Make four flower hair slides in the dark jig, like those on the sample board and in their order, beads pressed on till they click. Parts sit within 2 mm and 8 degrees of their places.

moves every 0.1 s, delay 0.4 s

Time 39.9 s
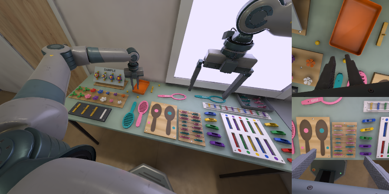C548 R570579322500600500593500463128e637512269 L488634392499600500600501507026e416553354

L539508517501510500500
L527505512
L515502506
hold
hold
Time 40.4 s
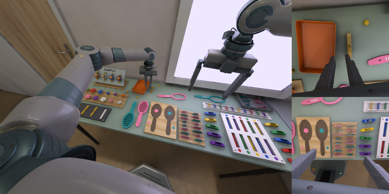C548 R570579321500600500593500463128e637512269 L510639401500600499598500482026e438556358

hold
hold
hold
L499499499
L498500499
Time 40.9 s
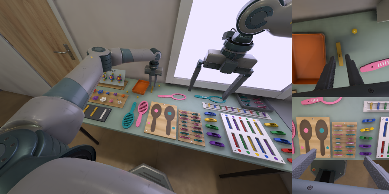C548 R570579321500600500593500463128e637512269 L518640405500600500597500477026e447558358

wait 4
L500506499
L500514500
L500522499
L500524500
L500521499
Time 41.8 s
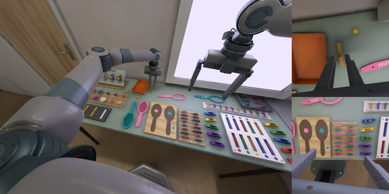C548 R570579321500600500593500463128e637512269 L517641405500600500597500477026e447558358

L499515499
L499508499
hold
hold
L500499499
